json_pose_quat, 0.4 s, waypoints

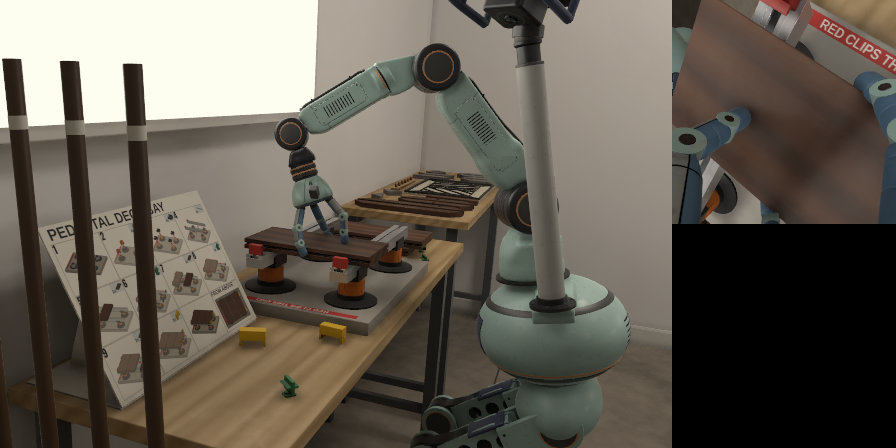R 374 197 151, -38 1 -92, 92 -2 -38, 115, tips 0 -41 151, 74 26 145, -73 23 146. Base. Camera -104 1478 499, 33 -92 -22, -94 -35 5
{"arm": {"position": [0.374, 0.197, 0.151], "rotation": [0.141, -0.701, -0.686, 0.133], "gripper": 0.115, "thumb": [0.000, -0.041, 0.151], "index": [0.074, 0.026, 0.145], "middle": [-0.073, 0.023, 0.146]}, "base": [0.000, 0.000, 0.000]}

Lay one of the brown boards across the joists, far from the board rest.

{"arm": {"position": [0.374, 0.196, 0.148], "rotation": [0.142, -0.702, -0.686, 0.130], "gripper": 0.063, "thumb": [0.000, -0.055, 0.151], "index": [0.037, 0.018, 0.150], "middle": [-0.035, 0.018, 0.151]}}
